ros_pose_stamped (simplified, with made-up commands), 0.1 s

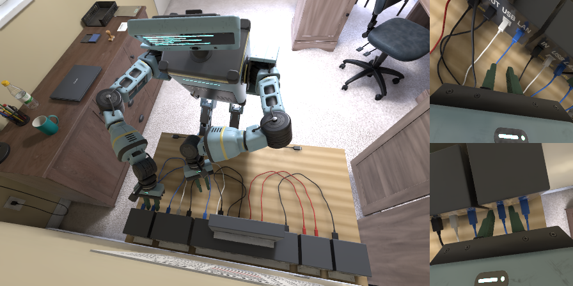R 697 -76 62, 50 7 -86, 14 -99 0, 31. L 567 120 104, 43 27 -86, 54 -84 0, 23. Base. Camera 786 308 932, -46 -22 -86, -29 95 -8
right_pose: {position: {x: 0.6969, y: -0.0765, z: 0.0621}, orientation: {x: -0.963, y: -0.069, z: -0.261, w: 0.020}}
right_gripper: {position: 0.0307}
left_pose: {position: {x: 0.5669, y: 0.1203, z: 0.1038}, orientation: {x: -0.927, y: -0.271, z: -0.250, w: 0.072}}
left_gripper: {position: 0.0229}
base: {forward: 0.0000, left: 0.0000, turn_left: 0.000}

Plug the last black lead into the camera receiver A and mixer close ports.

right_pose: {position: {x: 0.6921, y: -0.0779, z: 0.0721}, orientation: {x: -0.963, y: -0.069, z: -0.259, w: 0.021}}
left_pose: {position: {x: 0.5578, y: 0.1182, z: 0.1067}, orientation: {x: -0.920, y: -0.290, z: -0.251, w: 0.081}}
left_gripper: {position: 0.0309}
base: {forward: 0.0002, left: 0.0000, turn_left: 0.000}
